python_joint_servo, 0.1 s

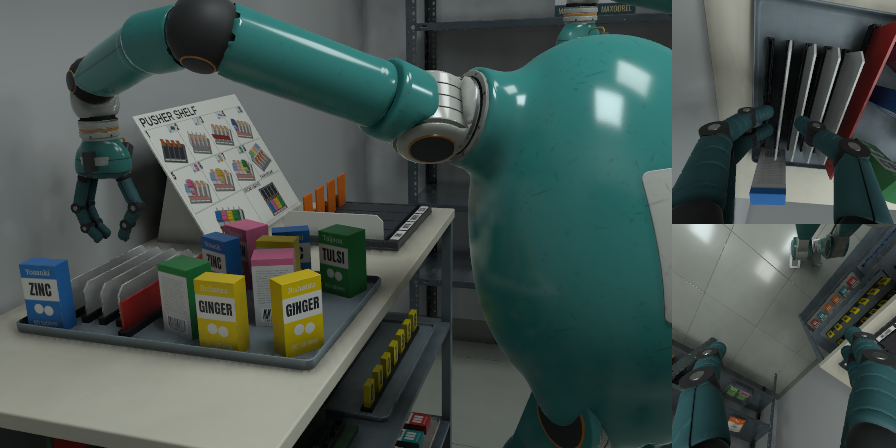R joints 113 83 -53 131 125 -103 -9, 310 -206 247, 0 0 -100, 0 100 0, 126, tips 0 -75 146, 12 74 147, -12 74 147. L joints 69 121 -73 83 -63 76 -146, 321 666 108, 0 1 -100, -58 -81 0, 23, tips 0 20 145, 12 -20 147, -12 -20 147. Torso joints 439. Base. Camera -805 693 400, 91 -32 -27, -35 -94 -4
right.servo_j([1.978, 1.454, -0.925, 2.288, 2.185, -1.793, -0.166])
right.gripper.move(0.126)
right.move_thumb(0.000, -0.075, 0.146)
right.move_index(0.012, 0.074, 0.147)
right.move_middle(-0.012, 0.074, 0.147)
left.servo_j([1.198, 2.104, -1.272, 1.446, -1.092, 1.320, -2.551])
left.gripper.move(0.023)
left.move_thumb(0.000, 0.020, 0.145)
left.move_index(0.012, -0.020, 0.147)
left.move_middle(-0.012, -0.020, 0.147)
torso.move(0.439)
base.move(0.000, 0.000, 0.000)

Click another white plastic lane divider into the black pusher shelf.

left.servo_j([1.186, 2.083, -1.300, 1.392, -1.079, 1.299, -2.664])
left.move_thumb(0.000, 0.021, 0.145)
left.move_index(0.012, -0.020, 0.146)
left.move_middle(-0.012, -0.020, 0.146)
